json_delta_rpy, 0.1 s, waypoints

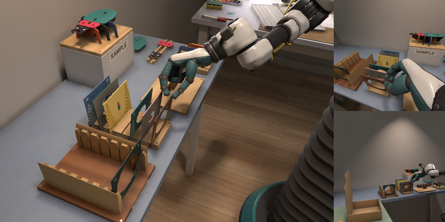R 450 -423 107, 60 19 -78, 43 -89 11, 7, tips 15 36 124, 23 58 125, 6 59 125, -10 40 65, -21 39 59. Base. Camera 847 -7 540, -51 -56 -65, -76 65 4

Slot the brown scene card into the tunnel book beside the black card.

{"arm": {"position": {"x": 2.0, "y": 1.1, "z": 0.4}, "rotation": {"roll": -6.0, "pitch": 6.6, "yaw": -1.1}, "grip": 0.00, "thumb": {"thumb_x": 1.0, "thumb_y": 14.0, "thumb_z": -5.0}, "index": {"index_x": -1.0, "index_y": -7.0, "index_z": -3.0}, "middle": {"middle_x": -1.0, "middle_y": -7.0, "middle_z": -3.0}, "ring": {"ring_x": 0.0, "ring_y": 0.0, "ring_z": -4.3}, "little": {"little_x": 1.1, "little_y": 1.0, "little_z": -4.1}}, "base": {"forward": -0.5, "left": 0.2, "turn_left": 0.0}}
